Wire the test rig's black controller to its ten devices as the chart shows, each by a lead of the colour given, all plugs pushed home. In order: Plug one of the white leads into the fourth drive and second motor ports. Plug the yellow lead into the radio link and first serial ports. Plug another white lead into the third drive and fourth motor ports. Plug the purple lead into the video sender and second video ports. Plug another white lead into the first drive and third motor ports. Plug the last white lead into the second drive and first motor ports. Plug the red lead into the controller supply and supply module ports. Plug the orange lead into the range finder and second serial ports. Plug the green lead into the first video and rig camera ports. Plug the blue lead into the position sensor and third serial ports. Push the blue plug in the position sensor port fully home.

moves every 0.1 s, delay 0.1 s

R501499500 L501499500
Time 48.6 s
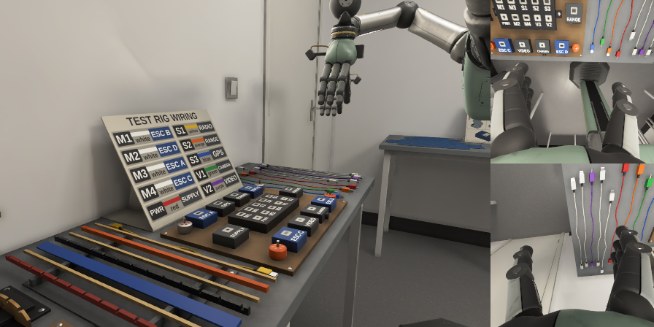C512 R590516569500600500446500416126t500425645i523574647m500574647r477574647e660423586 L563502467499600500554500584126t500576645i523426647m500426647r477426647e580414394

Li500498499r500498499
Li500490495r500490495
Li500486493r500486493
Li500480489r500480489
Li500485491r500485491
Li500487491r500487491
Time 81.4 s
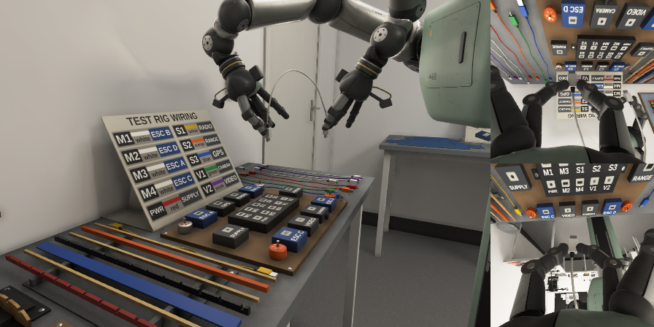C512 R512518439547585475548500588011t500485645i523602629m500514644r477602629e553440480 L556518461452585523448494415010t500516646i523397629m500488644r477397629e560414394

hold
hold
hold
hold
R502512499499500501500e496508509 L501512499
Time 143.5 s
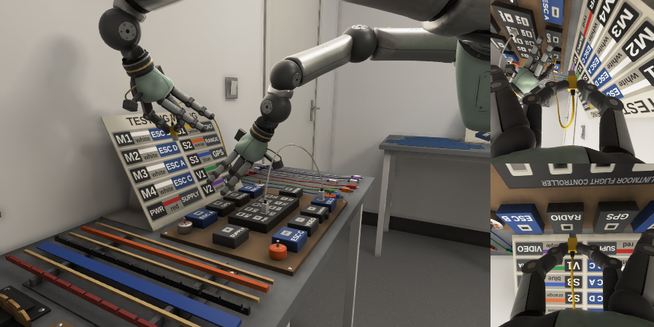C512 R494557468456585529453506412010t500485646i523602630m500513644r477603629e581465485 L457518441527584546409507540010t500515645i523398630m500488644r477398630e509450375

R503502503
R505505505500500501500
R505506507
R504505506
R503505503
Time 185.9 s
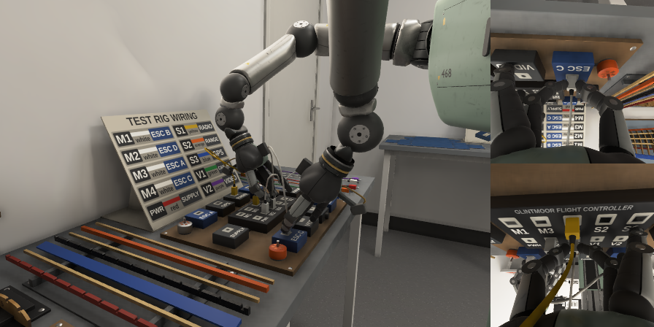C512 R516564445543585470549505587009t500488644i523589640m500515644r477583643e543461496 L523565405452585524448495414009t500513644i523410639m500487644r477415641e528457335

Ri500496502r500496502 Lr500505502
hold
Ri500494503
hold
R503505499t500524486i500496502m500466481r500502499 L499506500t500485493i500503502m500520491
R503504499t500512494i500503498m500479492r500512494 L499505500t500500501i500499500m500501500
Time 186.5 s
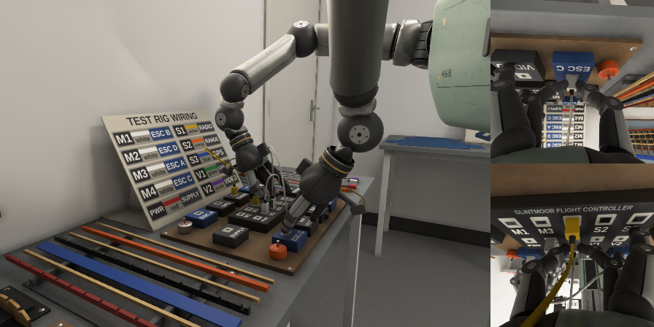C512 R516564445543585471549505587009t500488644i523588640m500515644r477578645e543461496 L523565405453585524448496414009t500514644i523411639m500487644r477422645e528457335

R503502499t500497500i500508494m500497501r500518489 L500503501t500501500i500499500m500500501
R503500499t500492501i500514490m500504503r500516490 L500501501
R503499498t500492501i500512490r500512491 L500498500t500500499i500501500m500500499
R502498499t500493501i500507494m500504502r500509492 Lt500500499i500502501m500500499
R500495500m500502501r500506495 L501497500t500502499i500502501m500498499
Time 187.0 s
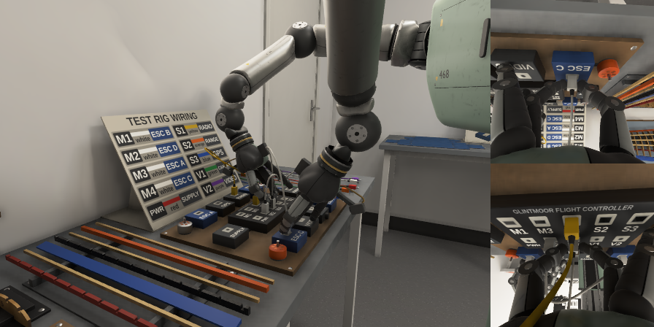C512 R516565445544585470549506587018t500483644i523602630m500518647r477598633e543461497 L523564405453585524448495415014t500517645i523409639m500485645r477422645e528457335

R498491500t500495501i500504497m500501500 L502496499i500501501
R497485501t500496501i500504496m500499499 L504492497i500499499
R497480502t500499500i500503497 L506487496i500496496m500501500
R499476501t500501500 L507481496t500503500i500494496m500500501r500489494
R503475499t500502500 L509475496t500503501i500485489m500498502r500483491
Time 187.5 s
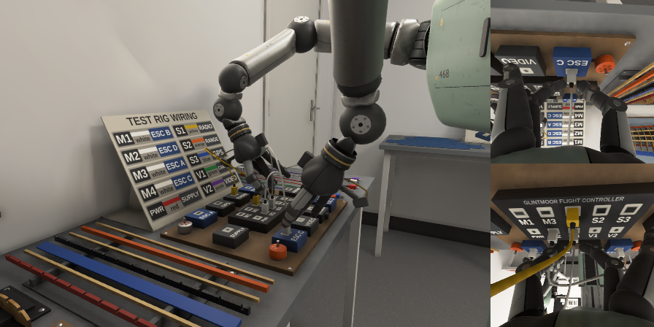C512 R515557446543585470549506587023t500478645i523602629m500518647r477603629e544457498 L524560404453585523448495415017t500518644i523413641m500484644r477421644e528454336

R507477497 L508472496i500487490m500497502r500484490
R508481496 L507474496r500487491e507477496
R507487496 L504481497t500501500i500494495r500495496e506482497
R504494498 L502491499i500496496m500499500r500493494
R501498499 Li500496496r500496496
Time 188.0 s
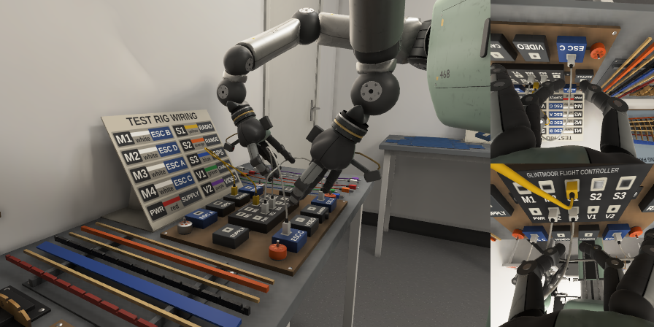C512 R518547444543585470549506587021t500480645i523603629m500518646r477603629e547451500 L527548403452585524448495415022t500521645i523401632m500481646r477401633e531442334

Lr500497497
Lr500497497
Lr500497498
hold
R498493501 L503493499r500497498
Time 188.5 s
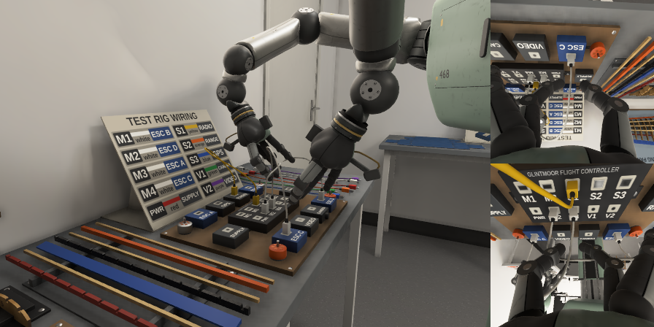C512 R517547444543585470549506587021t500480645i523603629m500518646r477603629e547450500 L527548403452585523448494415023t500521645i523398629m500480646r477399631e532442334

R491483505 L504480498
R484472509501500500500 L505466497
R480463512 L506456497
R478459512 L508454496499499499500e520464484
R479460512501498501500 L508457496498498496500e522467484
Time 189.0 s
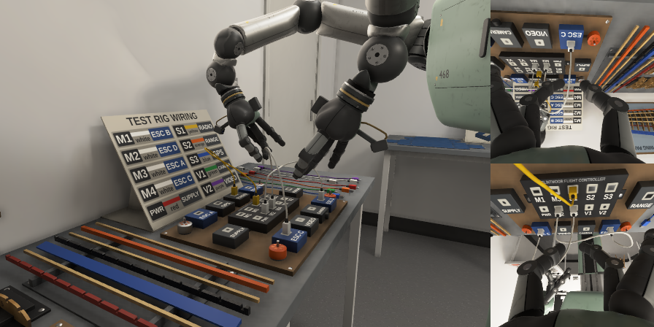C512 R509534449543585470549506587021t500480645i523603629m500518646r477602630e547443496 L529532401452585523448495415023t500521645i523398629m500480646r477398630e536432331

R486467507502496503500 L507465496497495492500e519476485
R496477499504493506500 L507476497495492487500e512486491
R504489492506489509500 L507486498494489482500e505494497
R508499485508485513500 L507494498494487479500e498501501
R503503480508483516500 L507498498495486477500e494507502
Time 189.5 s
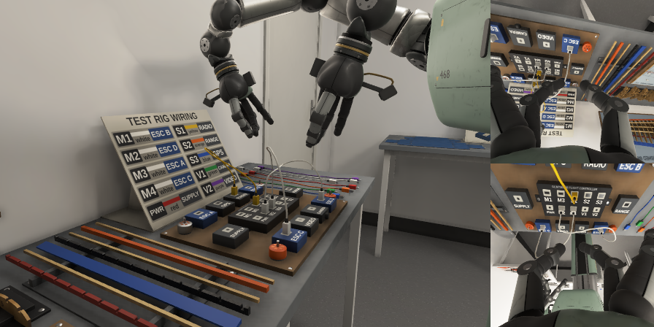C512 R506522449535592485533503594021t500480645i523603629m500518646r477602630e549430487 L534518399474596509462499407023t500521645i523398629m500480646r477398630e545420325

R493501479508482518500 L507499498496486476500
R483499480507482519500 L506499497497486476500
R473495482506481520500 L506500496498485476500
R467493484504482520500e499496486 L507500496499485477500
R462491486502482520500e498499491 L507500496500485477500
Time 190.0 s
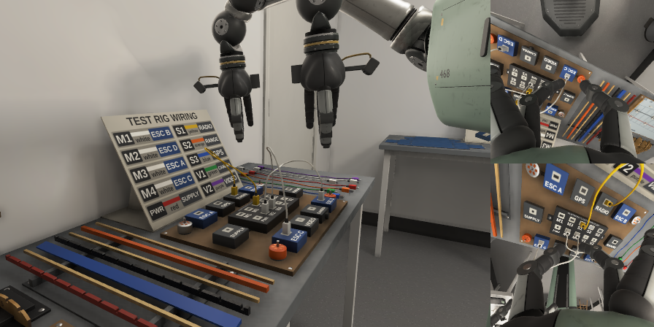C512 R495522440506600503502497600021t500480645i523603629m500518646r477602630e550424480 L538518398514599503487505401023t500521645i523398629m500480646r477398630e541425325

R464492488501484518500 L507500497501485477500
R468492491501487516500 L507500497502486478500
R478494494501491511500 L507500496503487480500
R491497497500496505500 L506500497503489484500
L504500498502493489500
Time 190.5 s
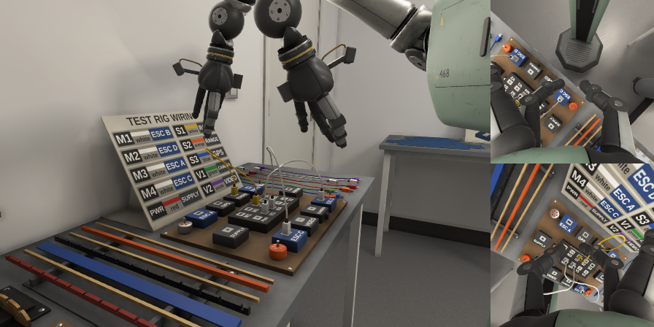C512 R478518435479598504479492598021t500480645i523603629m500518646r477602630e550423477 L541518396550586515516507402023t500521645i523398629m500480646r477398630e537437318

hold
R502499502 L502500501
hold
hold
hold
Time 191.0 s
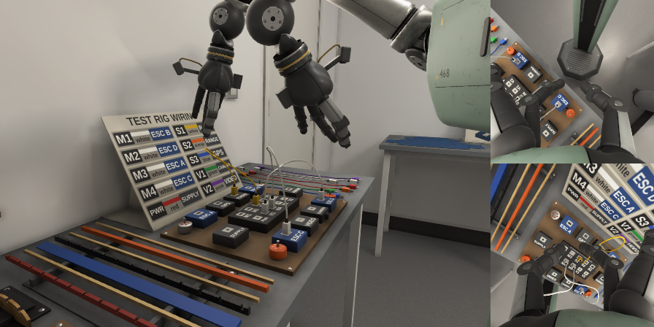C512 R478518435478598503479492598021t500480645i523603629m500518646r477602630e550423477 L542518396555582518520507402023t500521645i523398629m500480646r477398630e536441315

hold
B500496494
B501488484
B501480472
B501472461
B501465451
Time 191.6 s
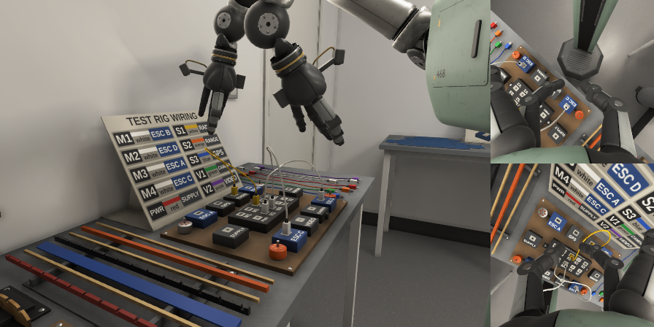C512 R481518449478598505485492599021t500480645i523603629m500518646r477602630e554423486 L542518406556582515515508401023t500521645i523398629m500480646r477398630e533441324

B501459442
L502499501 B500455435
B500450429
B500447424
B499445422
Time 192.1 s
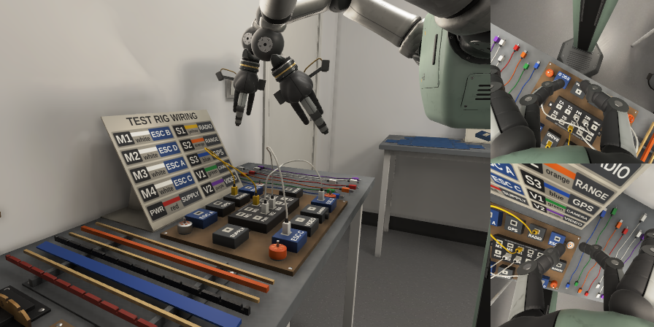C512 R500518509480598510509492599021t500480645i523603629m500518646r477602630e577423524 L549518452558582501491508401023t500521645i523398629m500480646r477398630e521441371

B499446423
B500447424
B500449427
B500453432
B500457438
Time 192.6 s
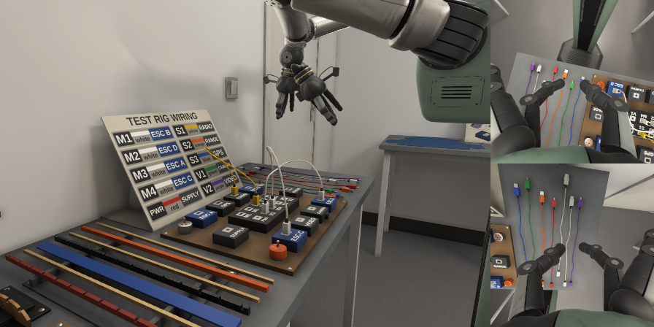C512 R541518572484598515537492593021t500480645i523603629m500518646r477602630e619423564 L572518504555582484463507407023t500521645i523398629m500480646r477398630e521441434

B500463447
B501470457
B501478468
B501485479
B500493490
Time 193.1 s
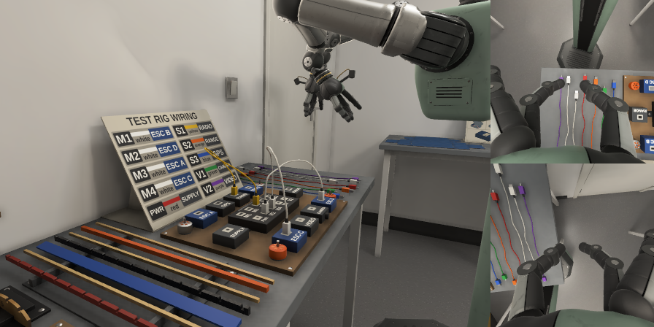C512 R573518603486598517552493585021t500480645i523603629m500518646r477602630e652423583 L592518530552582475448507415023t500521645i523398629m500480646r477398630e531441473

hold
hold
hold
hold
hold
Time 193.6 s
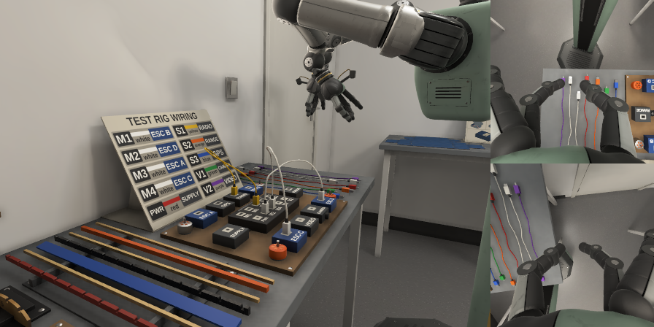C512 R574518603487598518553492585021t500480645i523603629m500518646r477602630e655423584 L592518531552582475447507415023t500521645i523398629m500480646r477398630e533441477

R498511502502499505500t500499500m500502500 L501512504498500497500
R492523503505499509500e504519516 L500525508496500494500
R488534506508498513500e505529522 L499537513495500492500
R486540509509498516500e506533523 L498543516494500490500
R485544509510498518500e507543525 L498547517494500489500
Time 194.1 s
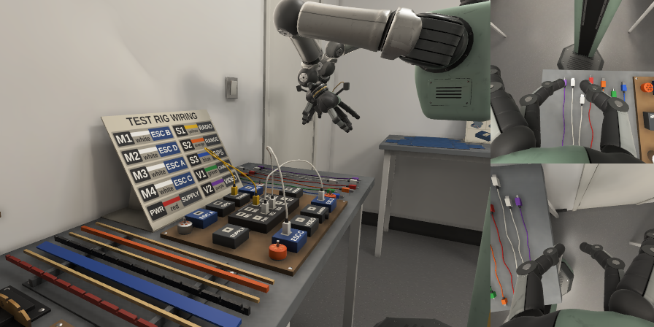C512 R568532607469591527552492585024t500479645i523603629m500520647r477602630e657433592 L592533536561573469448507415023t500521645i523398629m500480646r477398630e535451487

R485545509510498518500 L499549517494500489500
R485545508510497518500e504549519 L499549515494500490500
R485542507510497518500e506551517 L499547514494499490500
R488536506508498516500e506548513 L499542511495499492500
R491527506507499512500e508543509 L499537508497500495500
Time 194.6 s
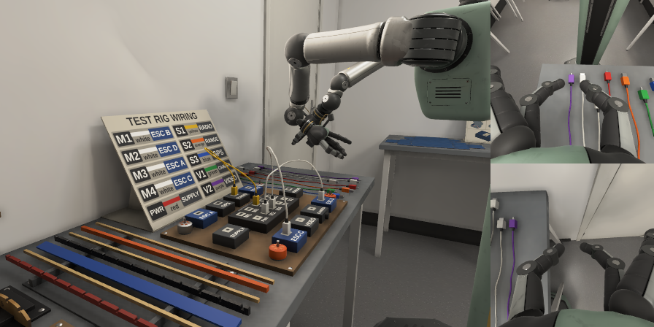C512 R560553611445574539551493586024t500479645i523603629m500520647r477602630e660453601 L591557544573557462449507414023t500521645i523398629m500480646r477398630e544467503

R495515503504499507500 L500529503
L501519500500500499500
L500510498
R500499498500500501500
hold
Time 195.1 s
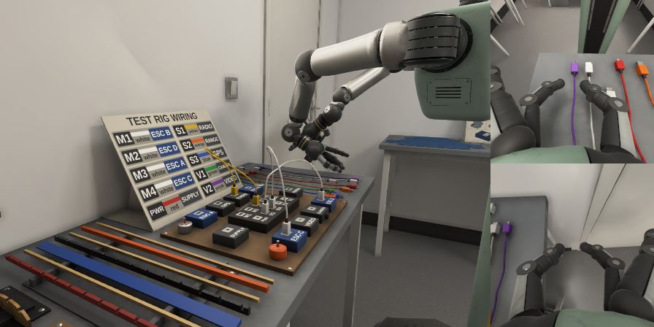C512 R558559613439567542550493586024t500479645i523603629m500520647r477602630e662464603 L591568546575553460449507414023t500521645i523398629m500480646r477398630e553477511

hold
hold
hold
hold
L511502493500499500500
L521506488
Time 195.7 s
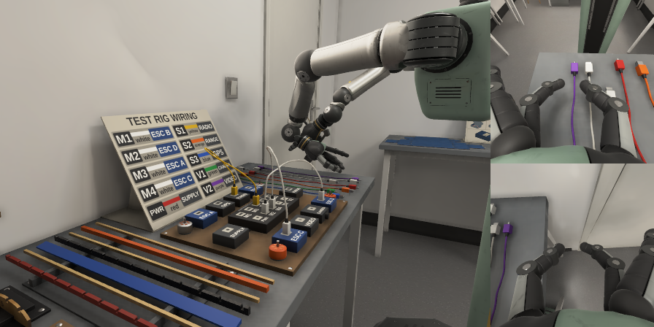C512 R558559613438567542551493586024t500479645i523603629m500520647r477602630e662464603 L591568546575553460450507414023t500521645i523398629m500480646r477398630e553477511

L524507486500499500500
L523506488501498501500
L515506492
L508507496500500500500
L505504501
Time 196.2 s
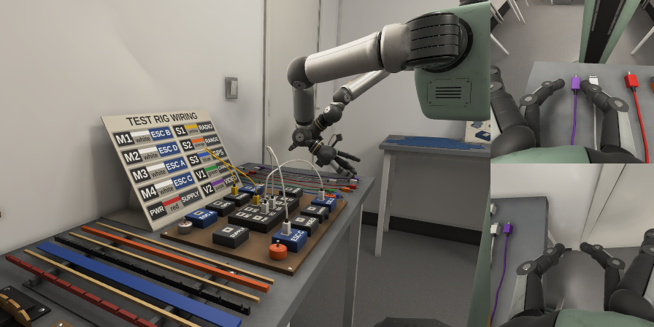C512 R558559613438567542551493586024t500479645i523603629m500520647r477602630e662464603 L602572540576554462452507413023t500521645i523398629m500480646r477398630e547483504

L505501505
L502500502
L500501497
L499504496
L500506498
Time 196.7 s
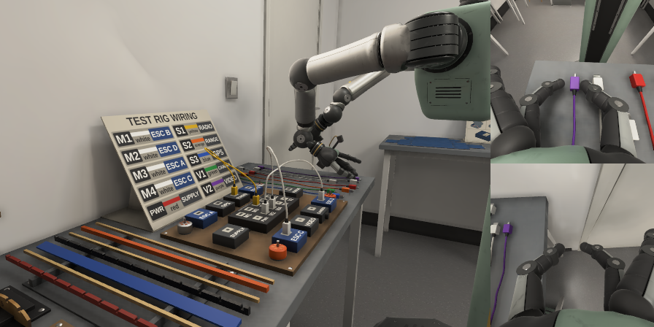C512 R558559613438567541551493586024t500479645i523603629m500520647r477602630e662464603 L603574541575553462451507413023t500522645i523398629m500480646r477398630e549484506

hold
hold
hold
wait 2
Lt500501500m500514496
Lt500492500m500516494
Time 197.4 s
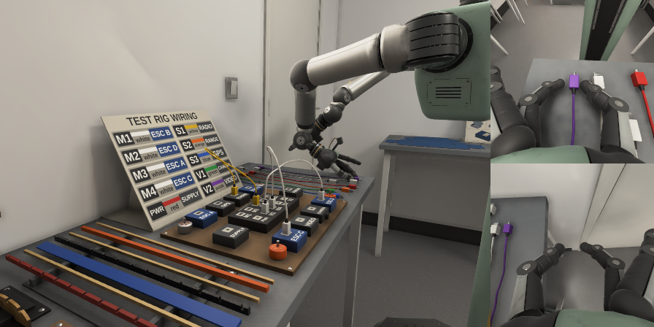C512 R558559613438567542551493586024t500479645i523603629m500520647r477602630e662464603 L603575541576553462451507413023t500522645i523398629m500481646r477398630e549485506

Lt500480496m500516494
Lm500515492
hold
Lt500486495m500518491
hold
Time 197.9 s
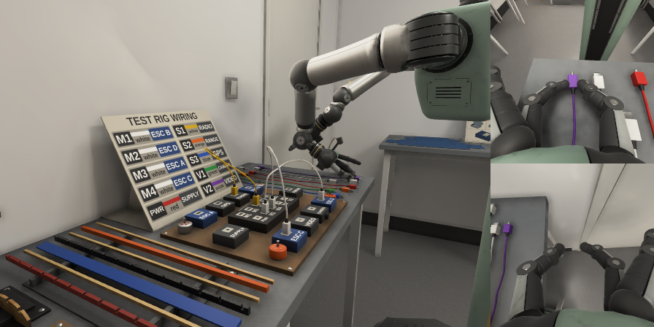C512 R558559613438567542551493586024t500479645i523603629m500520647r477602630e662464603 L602575541576553462451507413010t500516646i523398629m500488644r477398630e549485506

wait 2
L500496498
L498491496502500502500
L494484491503499505500
R500499498 L490480485505499509500
R495499496501500500500 L487477481508499515500e469472466
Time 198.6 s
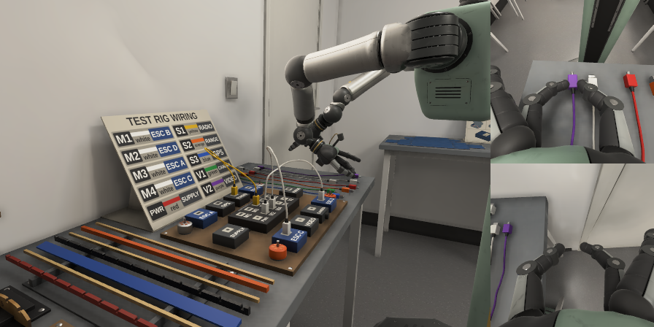C512 R558559613438567541551493586024t500479645i523603629m500520647r477602630e662464603 L600571539573558464451507413010t500516646i523398629m500488644r477398630e545482502

R490500493501500501500 L485476478511499519500
R481502487501500502500 L485477478512498521500
R473503482502500503500 L485481480513498522500
R466505473503500504500 L488487485513498522500
R464506466503500505500 L491492489512499523500
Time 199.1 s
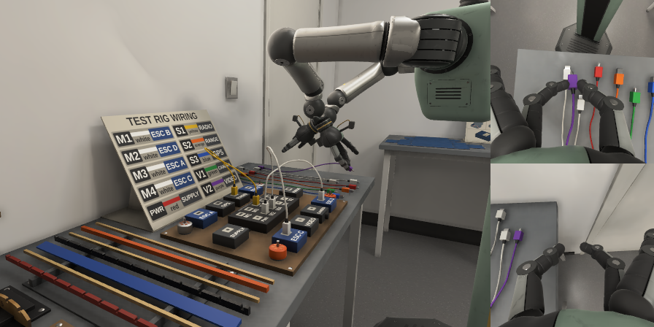C512 R546560605436563544551492586024t500479645i523603629m500520647r477602630e651469598 L591560529542589485452508413010t500516646i523398629m500488644r477398630e528465479

R469507460503499506500 L493498494512499523500
R476507456503499506500 L495502499513498523500e507485510
R485509458503500505500 L499506502512498522500
R491510463503500504500 L501509505511499522500
R497510474502500503500 L501510507510499518500
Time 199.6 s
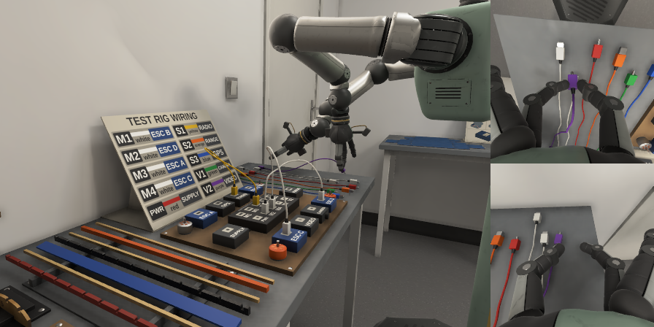C512 R534565586430555546551492586024t500479645i523603629m500520647r477602630e639477589 L587562529506600505451507413010t500516646i523398629m500488644r477398630e531458482

R499509484501500502500 L501508507508499514500
R501506493 L502504503505500508500
R501501498 L501501500502500503500
R501499499 L501500499500500501500
hold
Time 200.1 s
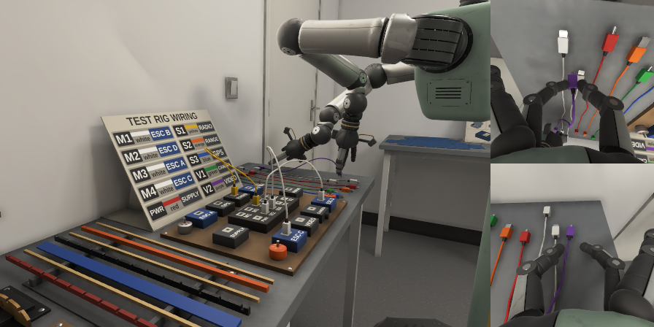C512 R533568580429553547551492586024t500479645i523603629m500520647r477602630e635481585 L587564531489598515451508413010t500516646i523398629m500488644r477398630e537459493

hold
hold
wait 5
R492501505500505501500
R482504510500510501500
R478506511500512501500
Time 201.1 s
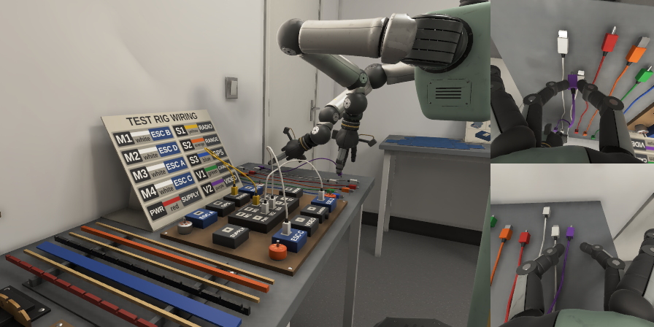C512 R531568581430553549553492584024t500479645i523603629m500520647r477602630e634482584 L587564531488598515451507413010t500516646i523398629m500488644r477398630e538459494

R481506511500511500500
R489507507500507500500
R496506503
R502503503
R505501505
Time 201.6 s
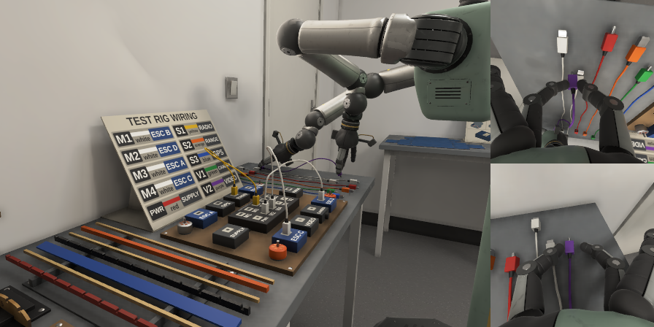C512 R523573586438552559565493575024t500479645i523603629m500520647r477602630e628491574 L587565531489598515451508413010t500516646i523398629m500488644r477398630e538459494

R505499506
R504499504
R502500501
R500501498
R500504497
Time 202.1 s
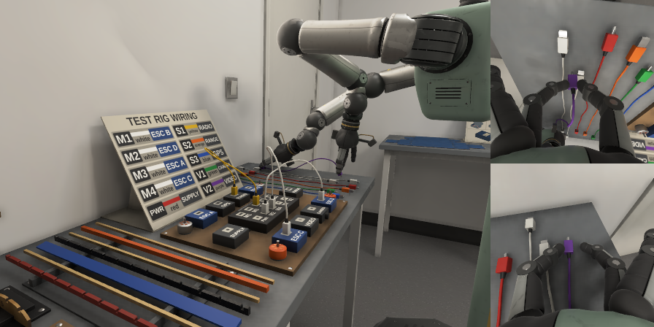C512 R525573588438552559565493575024t500479645i523603629m500520647r477602630e629491575 L587565531489598515451508413010t500516646i523398629m500488644r477398630e538459494

R501506498
hold
R501501500
Rt500499500
hold
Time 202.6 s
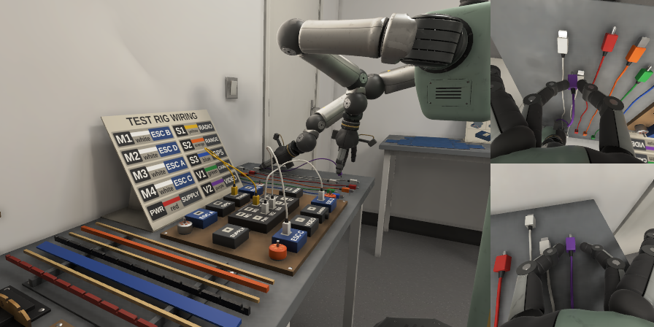C512 R524575587438552559565493575024t500479645i523603629m500520647r477602630e628492574 L587564531489598515451508413010t500516646i523398629m500488644r477398630e538459494

hold
Rt500499500m500487497
Rt500509500m500484494
Rt500521495m500484494
Rm500485492
hold
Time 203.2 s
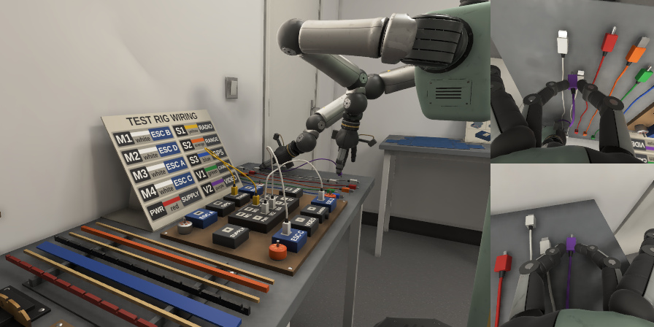C512 R524575587438552558565493576011t500484645i523603629m500512644r477602630e628492574 L587565531489598515451508413010t500516646i523398629m500488644r477398630e538459494

Rt500514495m500482492
Rm500481491
hold
hold
R503496501499501498500 L500498500
R504491502497501496500 L500497501
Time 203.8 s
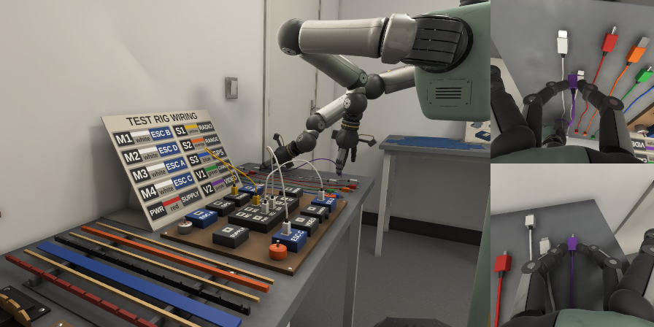C512 R524575587438553558565493575011t500485646i523603629m500513644r477602630e628492574 L587564531489598515451508413010t500516646i523398629m500488644r477398630e537459494

R505486503494501493500 L500495502
R507483505491501489500 L502494502500501501500
R508480508487501484500 L506493503501505503500
R510480510484501481500 L511490505502509506500
R516481512484502481500 L515484508503514508500e522479522
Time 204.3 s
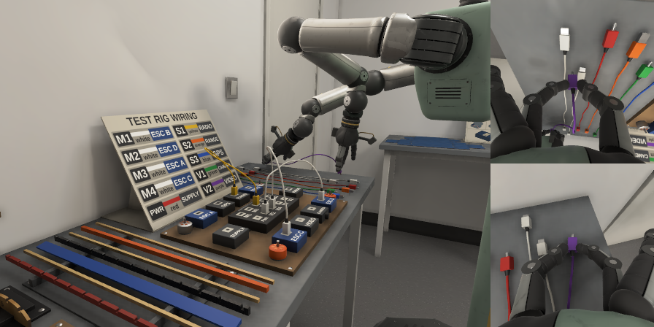C512 R527569590449570551565493575011t500485646i523603629m500513644r477602630e630487577 L587562532487598516448507415010t500516646i523398629m500488644r477398630e539457495

R522481512486502483500 L516476510503518510500e532462524
R530480512489502487500 L513467512504519512500e533456518
R538478514492502490500 L510459512505519512500e532449507
R544477514495502493500 L506454513505518510500e523450493
R546477513496502495500e528483530 L502452513505516508500e510459482
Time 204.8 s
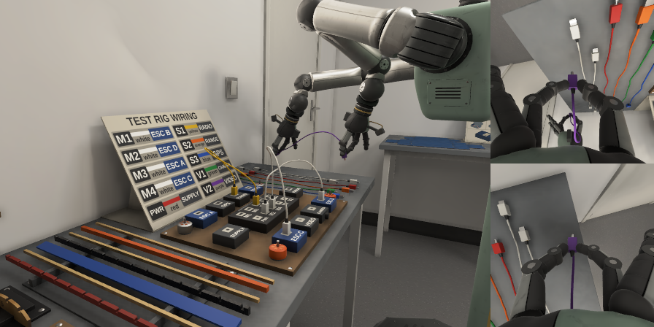C512 R541559596473590533566493575011t500485646i523603629m500513644r477602630e632478582 L594547538476593529423500436010t500516646i523398629m500488644r477398630e555437505

R548477512495503495500e529473528 L498452512505514507500
R549477509494504494500 L496454511505512507500
R549476506493504492500e527459517 L497460510505510505500
R549475503491505491500e522451510 L499470507504508504500
R549472500489507490500e521454506 L499482503
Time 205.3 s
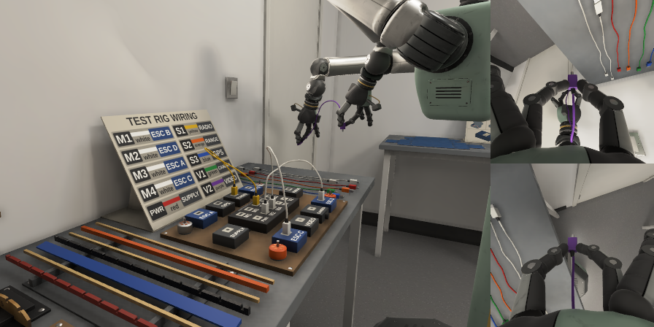C512 R566547601483595524569494572011t500485646i523603629m500513644r477602630e648464596 L593523546474586544410494457010t500516646i523398629m500488644r477398630e557419493

R547474495486508489500e518461502
R545473492484509487500e514463497 L500499500500500500500
R543473488481510486500e509465493
R539473483479511486500e507470492
R536474481479511487500e504474491
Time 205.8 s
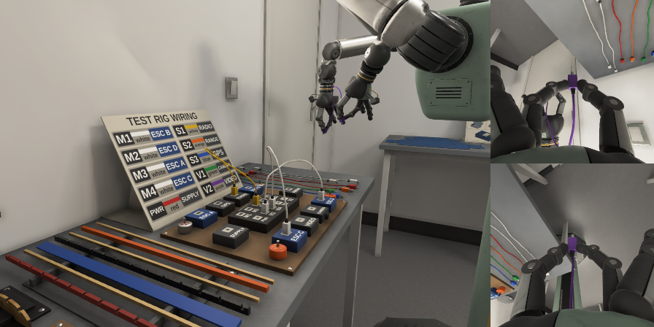C512 R592532597505600499579497561011t500485646i523603629m500513644r477602630e659441597 L593518547474585546408493461010t500516646i523398629m500488644r477398630e557416490

R532477480479511488500e502480492
R528480479479510489500e500485493
R524483481481509490500e499489494
R519486485485507492500e499493495
R510492491492504496500e497497497
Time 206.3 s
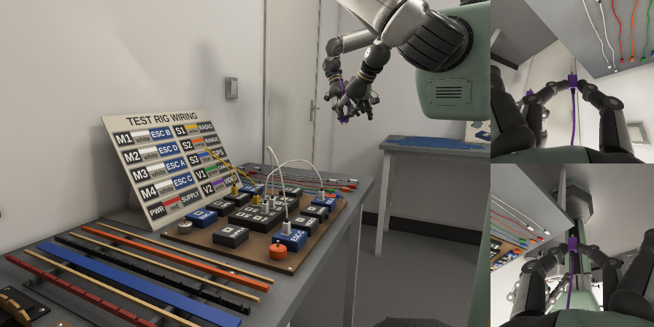C512 R608520586521589460589500546011t500485646i523603629m500513644r477602630e663431594 L593518547474585546408493461010t500516646i523398629m500488644r477398630e557416490

R504498496497501498500
R501500498
hold
hold
hold
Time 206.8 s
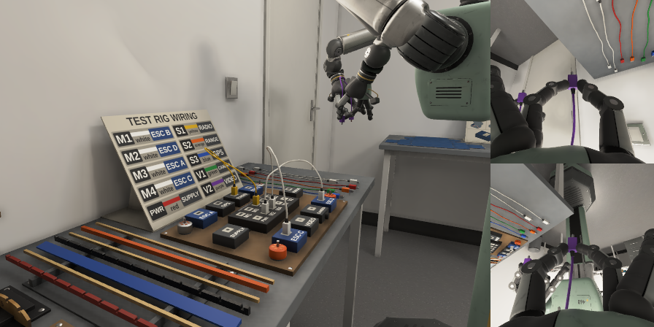C512 R610518584523585452591500542011t500485646i523603629m500513644r477602630e663430593 L593518547474585546408493461010t500516646i523398629m500488644r477398630e557416490

hold
hold
R500499498
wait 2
R501500498
hold
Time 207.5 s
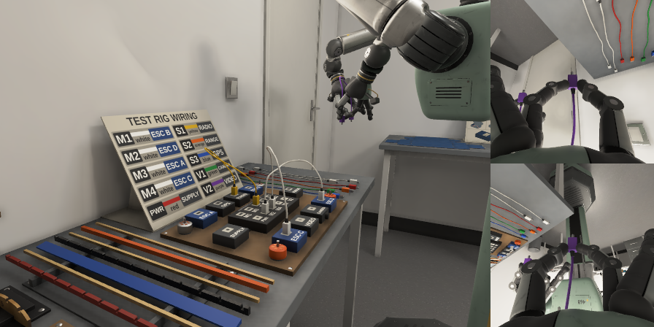C512 R610518583523585452590500543011t500485646i523603629m500513644r477602630e663430593 L593518547474585546408493461010t500516646i523398629m500488644r477398630e557416490

B500501501
B499505507
B498514518
B496525531
B493534543
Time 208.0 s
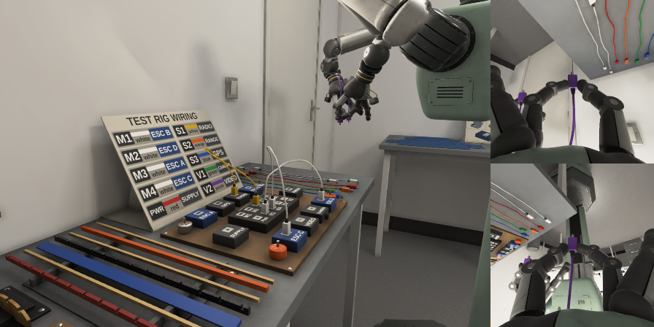C512 R605519579524585453589500546011t500485646i523603629m500513644r477602630e658430591 L589518542472585545410492457010t500516646i523398629m500488644r477398630e555416485

B491542554
B490549562
B489553569
B488556574
B487558576
